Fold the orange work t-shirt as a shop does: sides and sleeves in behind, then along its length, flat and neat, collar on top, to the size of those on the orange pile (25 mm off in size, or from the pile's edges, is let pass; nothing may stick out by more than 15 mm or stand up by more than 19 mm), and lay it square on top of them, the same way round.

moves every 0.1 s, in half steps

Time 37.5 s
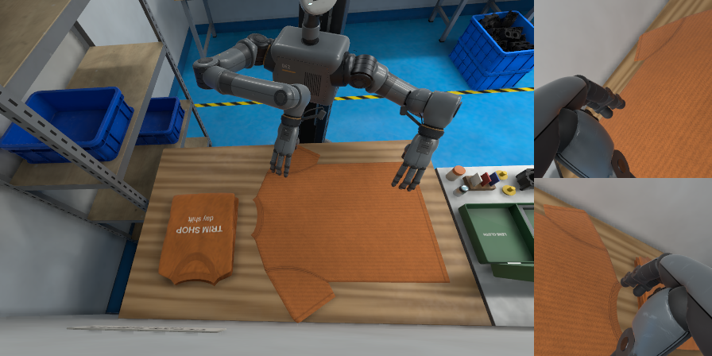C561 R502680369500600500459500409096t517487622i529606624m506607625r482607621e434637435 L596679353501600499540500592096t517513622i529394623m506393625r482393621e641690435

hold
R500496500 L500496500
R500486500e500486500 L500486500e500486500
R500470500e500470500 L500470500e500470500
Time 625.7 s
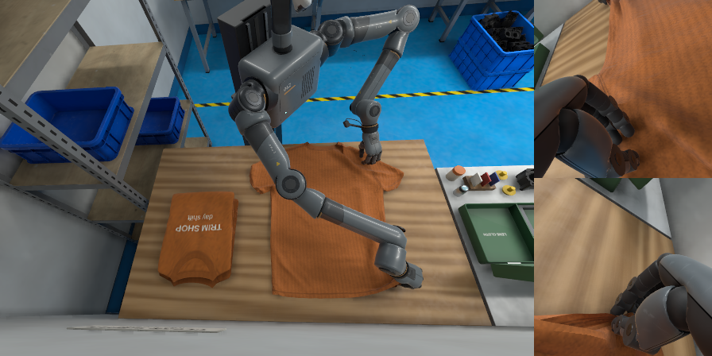C561 R595731278498600500595502468000t517544621i524558625m506555624r487550621e503667337 L588730399499600503467497594015t517469623i525437625m506437625r486436621e615639493

hold
hold
hold
L500504500501498501500
L500508500
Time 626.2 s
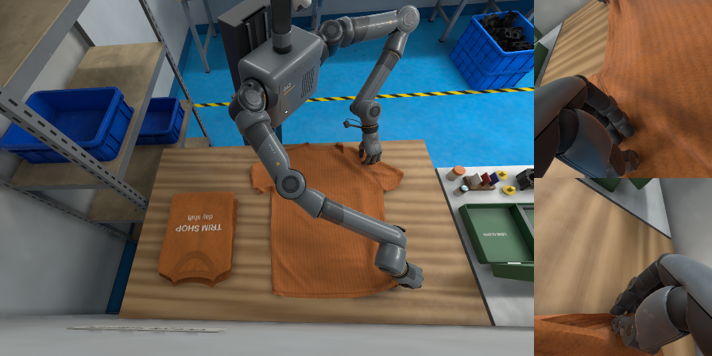C561 R595731278498600500595502468000t517544621i524558625m506555624r487550621e503667337 L588731399498600503467496594015t517469623i525437625m506437625r486436621e615639493

L500508500
L500508500
L499506501
L499506501
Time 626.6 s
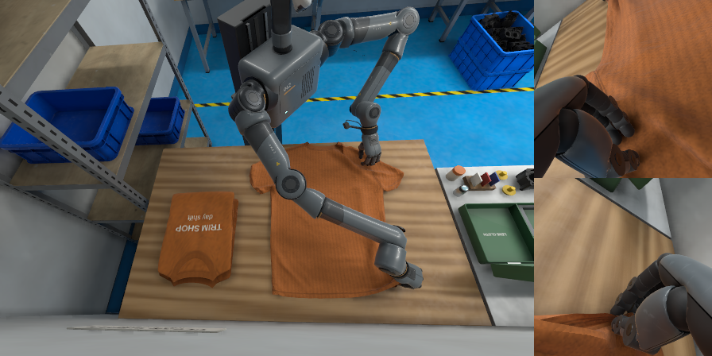C561 R595731278498600500595502468000t517544621i524558625m506555624r487550621e503667337 L588732399499600504467496594015t517469623i525437625m506437625r486436621e615641492

L500506500
L500500500 B500500500
Li500499500
hold
hold
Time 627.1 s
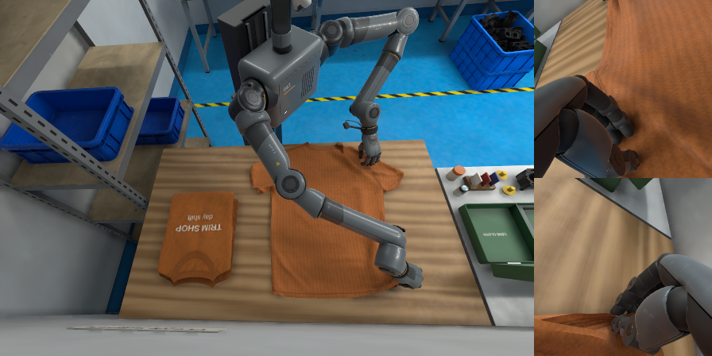C561 R595731278498600500595502468000t517544621i524558625m506555624r487550621e503667337 L588733399499600503467496594016t517469623i525437625m506437625r486436621e615641492

hold
Li500499500
Lm500501499
L503500503
L507500510
L509502516
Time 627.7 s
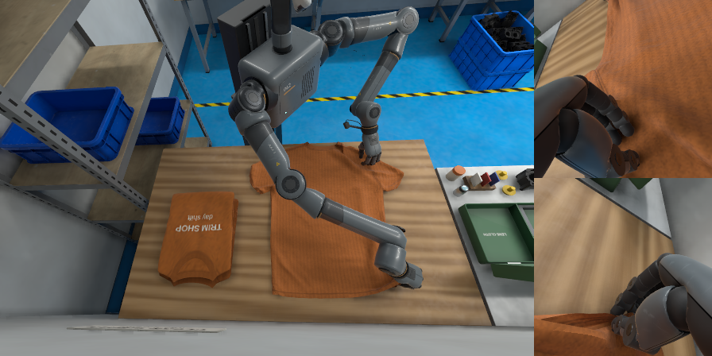C561 R595731278498600500595502468000t517544621i524558625m506555624r487550621e503667337 L589733400499600504467496594016t517469623i525436625m506438624r486436621e615640493

L511502517m500499501
L511502517
L511504517
L509502519
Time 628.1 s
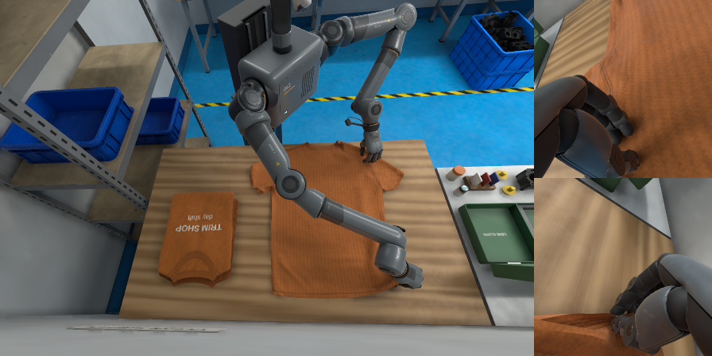C561 R595731278498600500595502468000t517544621i524558625m506555624r487550621e503667337 L591733404499600503467496594016t517469623i525436625m506437625r486436621e614639498

L511502517i500501500
L511502517
L512502519
L511502517
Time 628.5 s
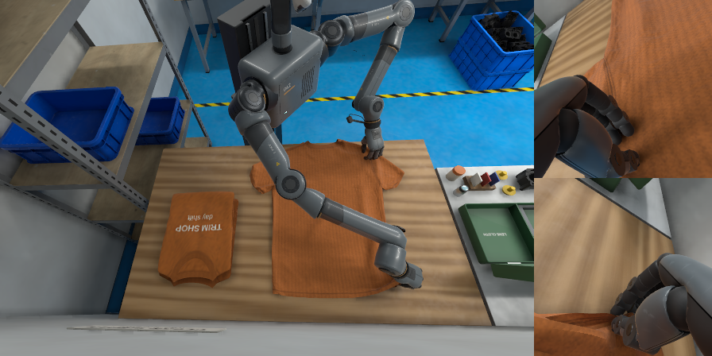C561 R595731278498600500595502468000t517544621i524558625m506555624r487550621e503667337 L593733407499600503467496594016t517469623i525436625m506437625r486436621e612638502

L511502517
L508502514i500501500
hold
hold
